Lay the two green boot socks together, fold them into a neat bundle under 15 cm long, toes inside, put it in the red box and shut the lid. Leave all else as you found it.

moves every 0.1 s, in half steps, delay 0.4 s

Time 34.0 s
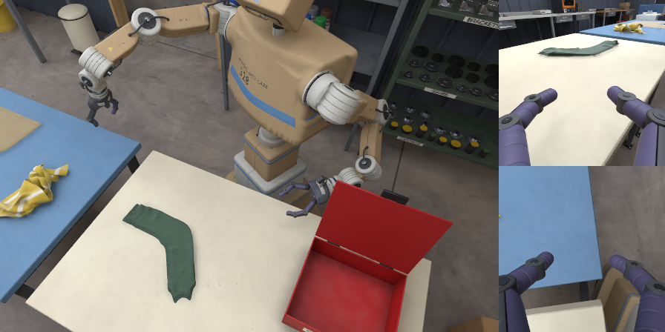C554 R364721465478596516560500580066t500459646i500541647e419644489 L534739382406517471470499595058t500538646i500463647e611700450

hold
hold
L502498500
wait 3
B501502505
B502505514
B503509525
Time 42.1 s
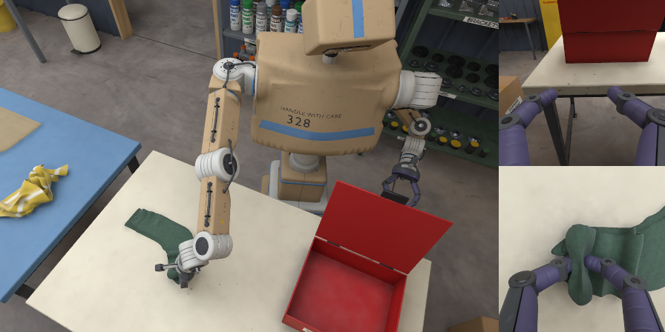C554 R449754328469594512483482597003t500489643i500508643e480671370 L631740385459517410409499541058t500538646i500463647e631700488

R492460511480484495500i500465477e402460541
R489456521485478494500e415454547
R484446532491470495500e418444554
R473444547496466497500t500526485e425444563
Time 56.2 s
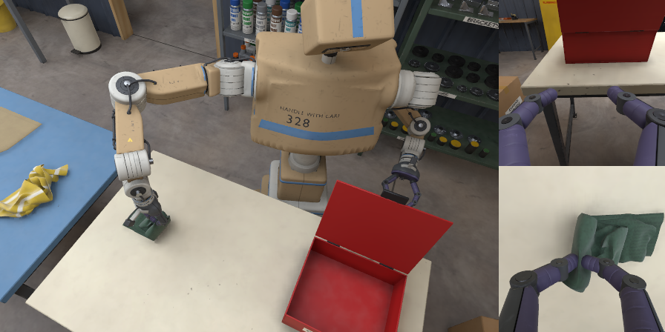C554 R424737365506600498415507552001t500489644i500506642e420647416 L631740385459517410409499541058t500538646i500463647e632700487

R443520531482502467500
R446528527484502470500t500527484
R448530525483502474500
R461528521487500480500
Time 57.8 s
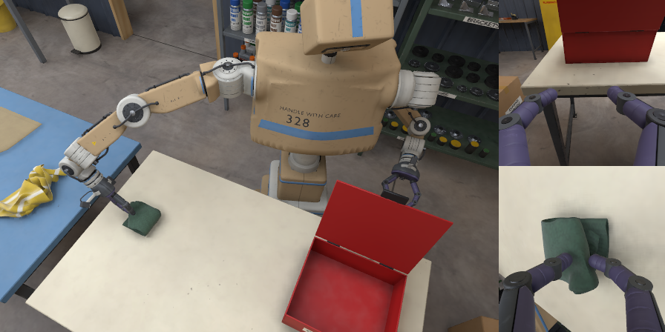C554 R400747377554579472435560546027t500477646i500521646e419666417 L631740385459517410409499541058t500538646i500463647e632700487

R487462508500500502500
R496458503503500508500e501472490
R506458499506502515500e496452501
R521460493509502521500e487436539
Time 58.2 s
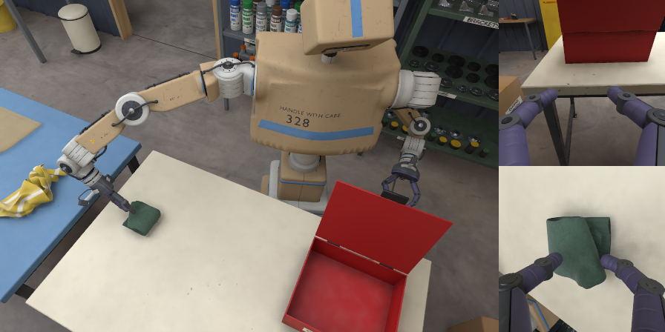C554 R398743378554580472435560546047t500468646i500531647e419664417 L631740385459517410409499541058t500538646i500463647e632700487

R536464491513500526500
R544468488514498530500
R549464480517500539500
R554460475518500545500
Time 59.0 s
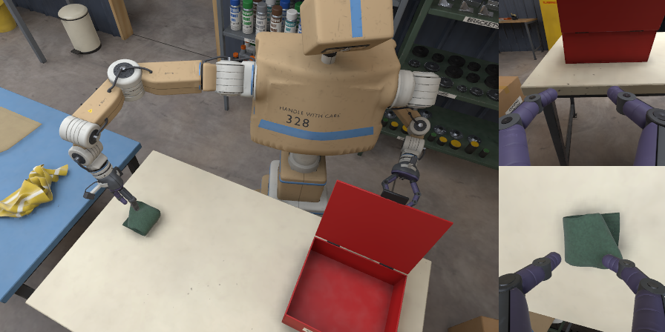C554 R408728374518597485419524553048t500467646i500532647e415650432 L631739385459517410409499541058t500538646i500463647e632700487

R510492497503500506500
hold
hold
hold
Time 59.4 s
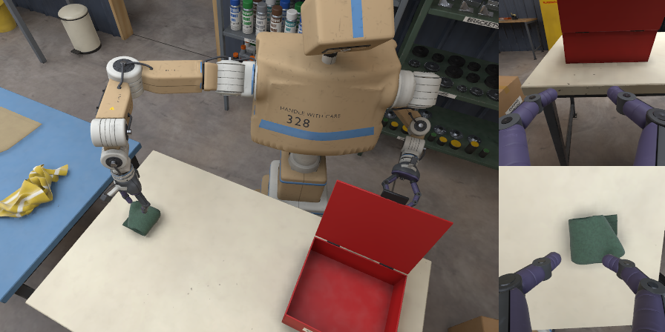C554 R414723370495600492417501555048t500467646i500532647e417645427 L631740385459517410409499541058t500538646i500463647e631700487

hold
hold
R504496501
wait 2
R506506501505498507500t500501500i500499500
R510520499512496516500t500504499i500494499
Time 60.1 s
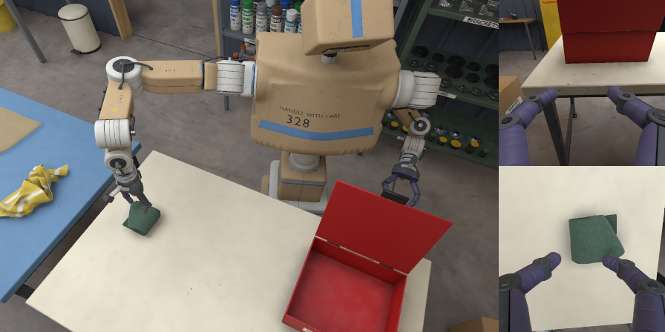C554 R415723370495600492417500555048t500467646i500532647e417645426 L631740385459517410409499541058t500538646i500463647e631700487

R517538496523494525500t500501500i500499500
R523552495530494532500
R523558495530492532500
R520560499528492530500
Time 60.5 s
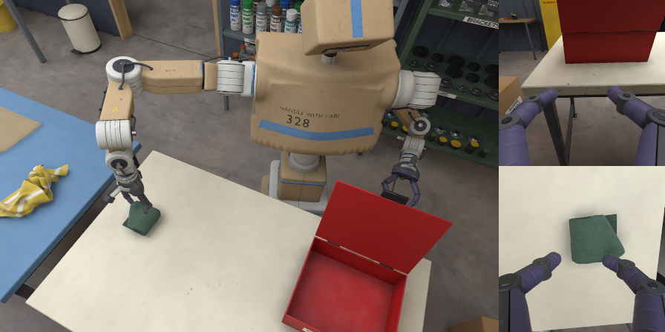C554 R416725370492600495416496554047t500468646i500531647e418643422 L631739385459517410409499541058t500538646i500463647e631700487

R514558500519494523500
R508556503510496513500
R501546504
R497536504
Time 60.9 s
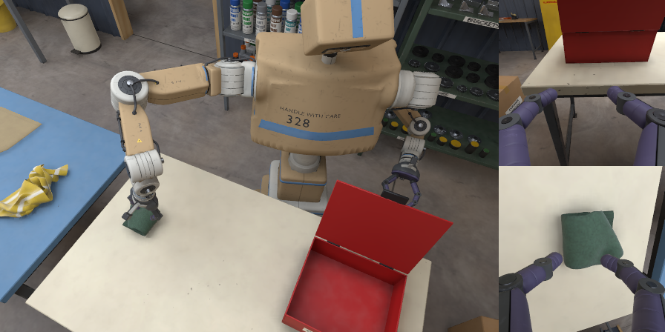C554 R419737369469594515418466546045t500469646i500530647e430644398 L631740385459517410409499541058t500538646i500463647e631700488

R500524502
R500512502500500502500i500499500
R500502502501500506500t500508498i500488497
R497500504505500511500t500517495i500475492
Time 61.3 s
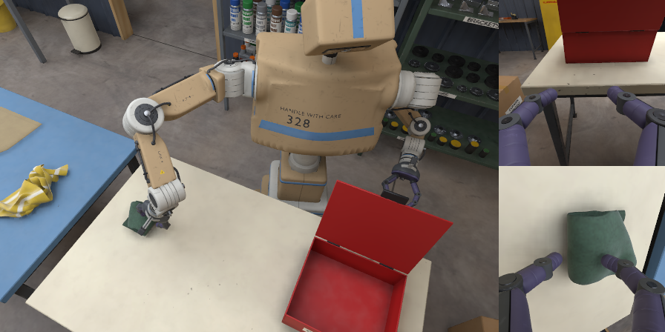C554 R420748370461589521421455541045t500469646i500530647e435651391 L631740385459517410409499541058t500538646i500463647e631700488

R496500503506500513500t500526491i500464485
R496498503508500513500t500528488i500462479
R497498504510500517500t500520492i500473486
R497500504509500519500t500518493i500475488
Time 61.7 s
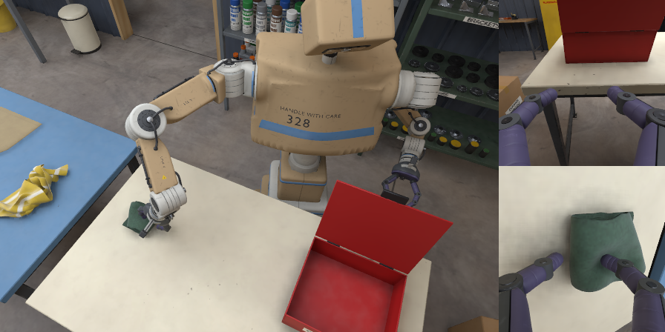C554 R419751370458588522422452541035t500474645i500525645e437653389 L631740385459517410409499541058t500538646i500463647e631700488

R496498503508500517500t500516493i500475488
R495496505506500513500t500519491i500471484
R495496505505500509500t500521489i500469481
R495496505t500522489i500468480
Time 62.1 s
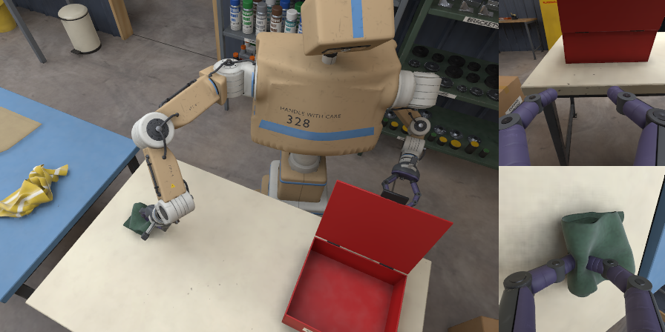C554 R418752370448581528428441537006t500488642i500510642e444657383 L631740385459517410409499541058t500538646i500463647e631700488

R497494506t500523488i500467479
R497492504
R496494503t500524487i500466478
R496494503
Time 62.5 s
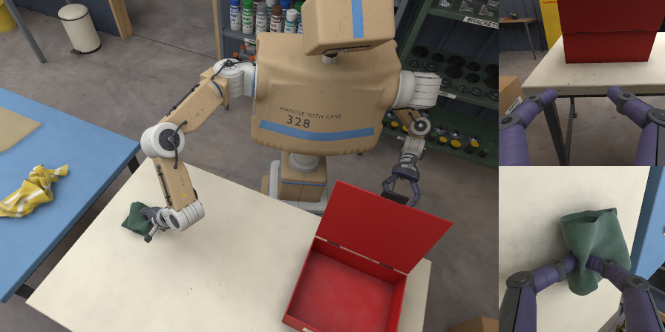C554 R417751371442575532434434535005t500488642i500510643e447659381 L631740385459517410409499541058t500538646i500463647e631700488

hold
hold
hold
hold
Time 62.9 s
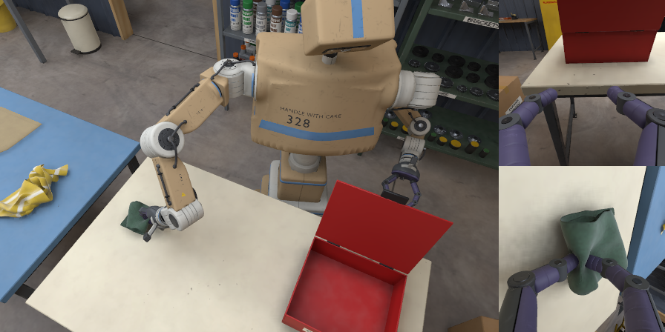C554 R416750372442575532434434534005t500488643i500510643e446658381 L631740385459517410409499541058t500538646i500463647e631700488

hold
R499498504
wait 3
R500486502496504499500
R497472504490508499500
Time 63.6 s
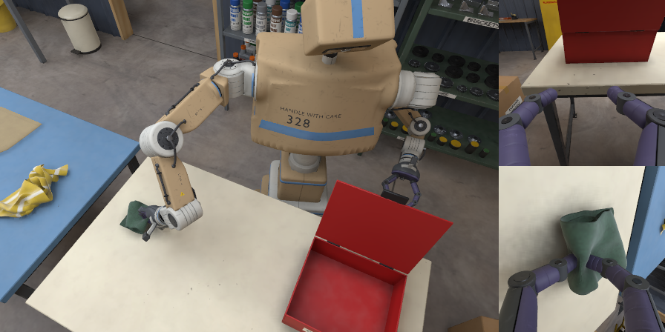C554 R415750372442575531434434534005t500489643i500510643e446658381 L631740385459517410409499541058t500538646i500463647e631700488

R493452505484516498500
R491436507478524497500
R493424505474530499500
R500422500472534498500i500465478
R520424487469540494500
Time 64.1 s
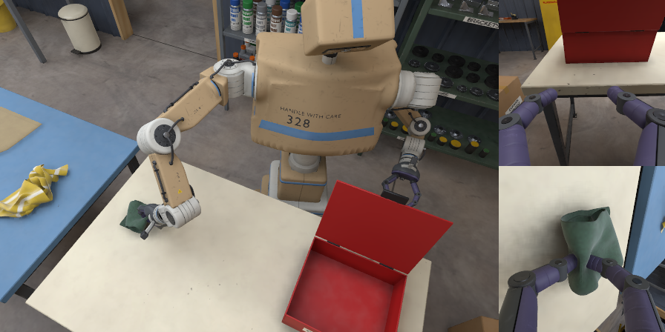C554 R415746372444577530435436540005t500488643i500510643e441653385 L631740385459517410409499541058t500538646i500463647e631700488

R544436474469544492500
R566446456469548492500t500525486i500465477e523450497
R582452444467552490500e534452486
R591452440467554488500e532462488
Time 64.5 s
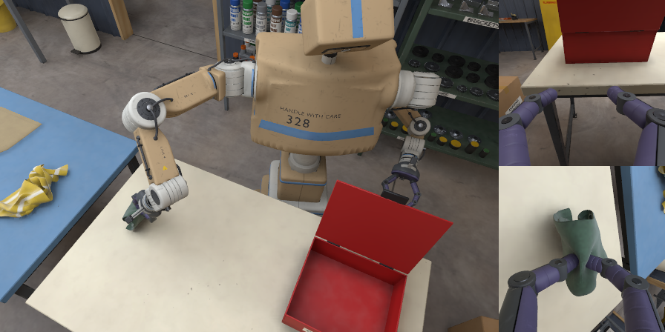C554 R414731372452584526446449567005t500488643i500509643e435639393 L631740385459517410409499541058t500538646i500463647e631700488

R593454442470554486500t500525486e529466492
R595454442472554484500i500465476e532472488
R594454444476554483500e528482486
R596454446478554481500t500525486e532480486
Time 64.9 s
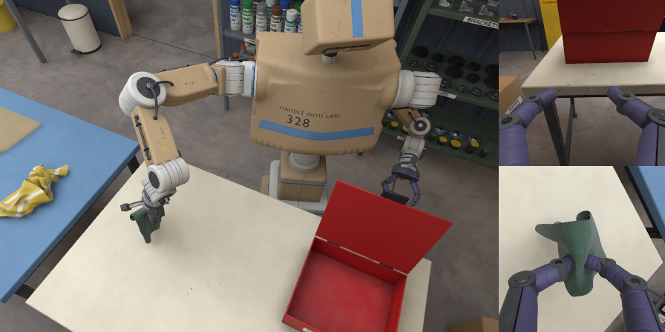C554 R430720361467593518473472592004t500489643i500509643e441629392 L631740385459517410409499541058t500538646i500463647e631700487

R596456446481554479500e532480488
R596460448485552478500e528490486
R598462449487552476500
R601468451491552477500
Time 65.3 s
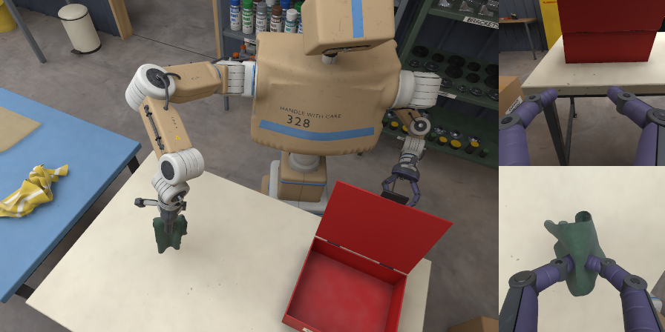C554 R451711348484598509510492599003t500489643i500508643e448623389 L631740385459517410409499541058t500538646i500463647e631700487

R601476455495550475500e533504480
R607480456498552471500e533508478
R605484458500548474500e529518478
R607486458501548474500e536522473
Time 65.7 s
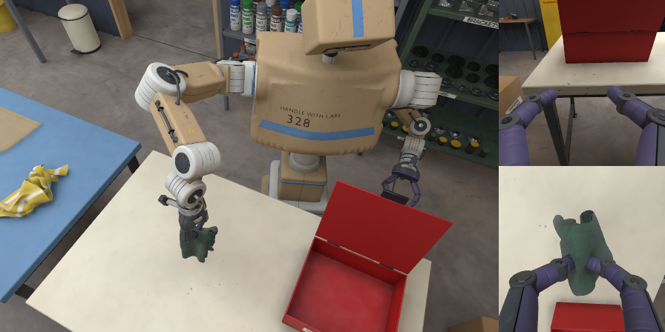C554 R472703337502600501547498588003t500489644i500508643e455622385 L631740385459517410409499541058t500538646i500463647e631700487

R604490460506546473500
R604494462510542473500
R608498464514540474500t500525485
R601498467514536474500
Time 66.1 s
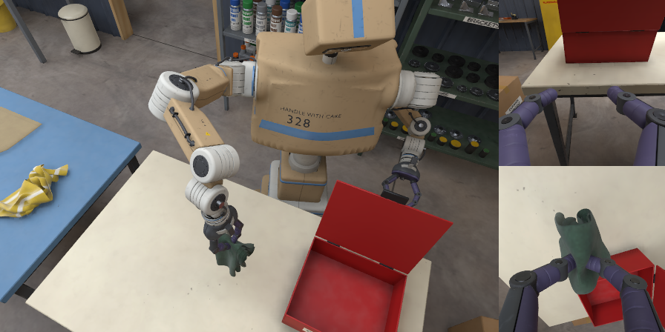C554 R497699326521598496575486565003t500489644i500508643e464625380 L631740385459517410409499541058t500538646i500463647e631700488

R589498472511534477500
R563500478508526483500
R538500487506516489500
R517498496
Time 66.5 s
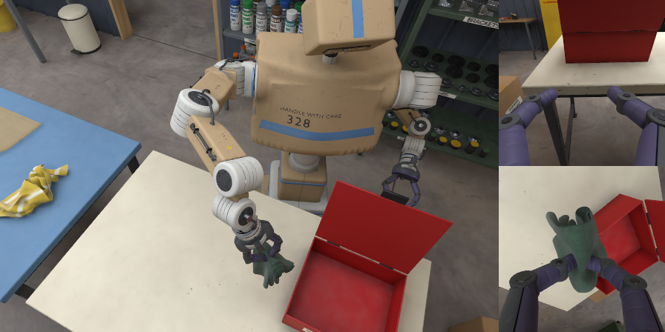C554 R521698318538592496587466537003t500489643i500508643e477632373 L631740385459517410409499541058t500538646i500463647e631700488

R504496501
hold
hold
hold
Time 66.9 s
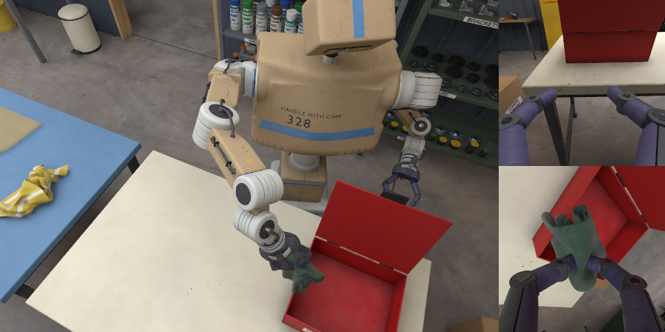C554 R534698314547588495587455519003t500489643i500508643e484635371 L631740385459517410409499541058t500538646i500463647e631700488

hold
R497498504
R495498505
hold
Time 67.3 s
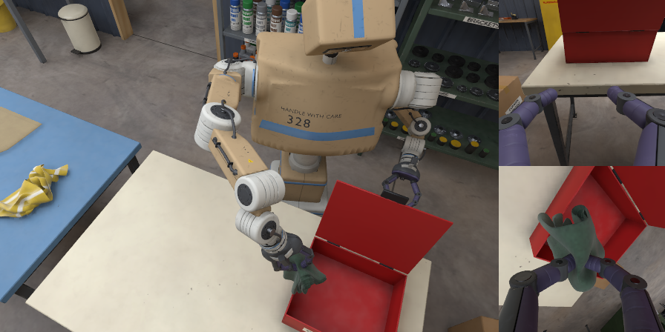C554 R534698313547588495587455520003t500489643i500508643e484635371 L631740385459517410409499541058t500538646i500463647e631700488

hold
hold
hold
hold
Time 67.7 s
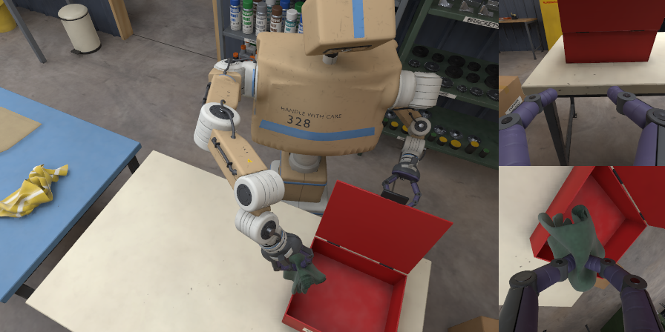C554 R534698314547588494587455520003t500489643i500508643e483635371 L631740385459517410409499541058t500538646i500463647e631700488

hold
B500501501
B501509505
B502523512
B503538520
B503548526
B504552528
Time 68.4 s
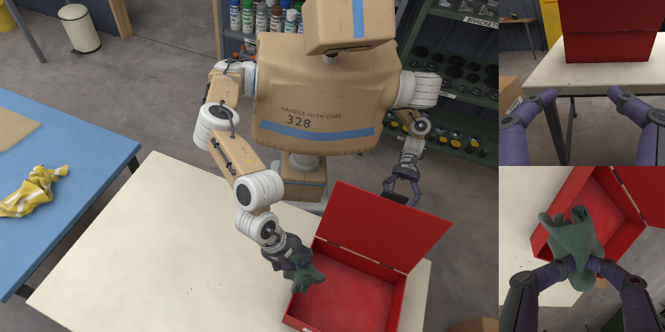C554 R535698313548588495587454520003t500489643i500508643e485635371 L632739385460517410409499541058t500538646i500463647e633700488

R499496504 B504551527
B503545524
B502532517
B501515508
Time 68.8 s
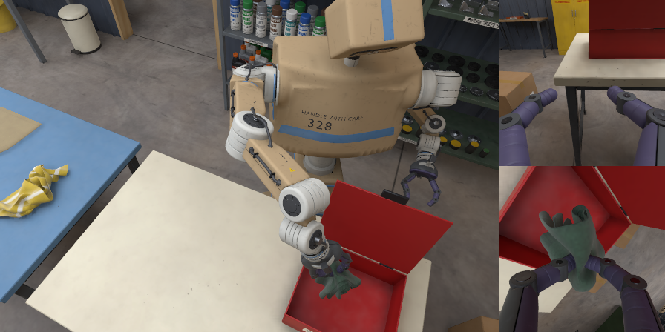C554 R565698309547588498585455527003t500489643i500508643e509635363 L656740388466517407406499534058t500538646i500463647e648700490

hold
hold
hold
R508498503500500500500
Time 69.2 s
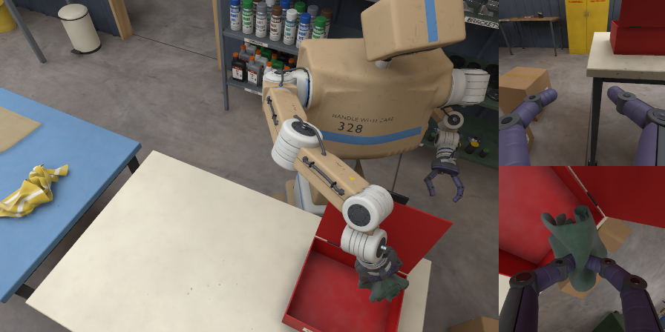C554 R586698308547588501584455531003t500489643i500508643e526635358 L673740391471516406404499529058t500538646i500463647e659700493

hold
hold
hold
hold
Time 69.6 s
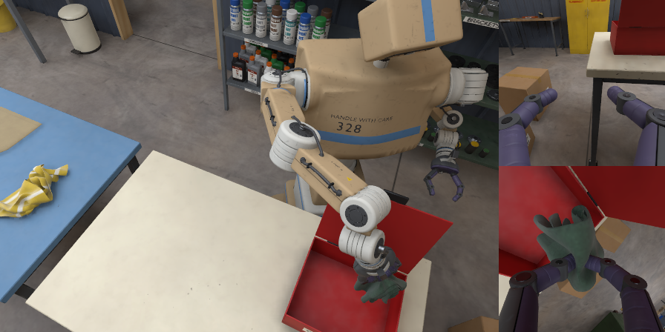C554 R585698308548588501584454531003t500489643i500508643e527635358 L672740391471517406404499529058t500538646i500463647e659700493

hold
hold
hold
hold
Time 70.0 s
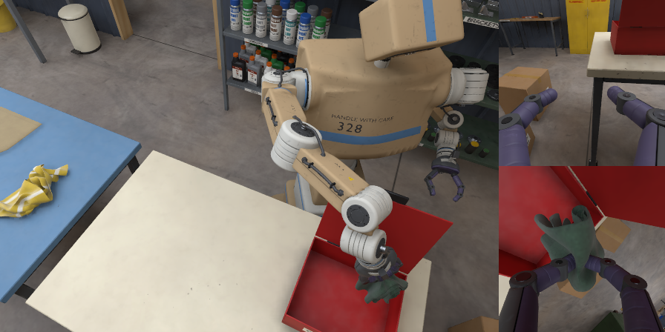C554 R585698308548588501584454531003t500489643i500508643e527635358 L672740391471517406404499529058t500538646i500463647e659700493

hold
hold
hold
hold
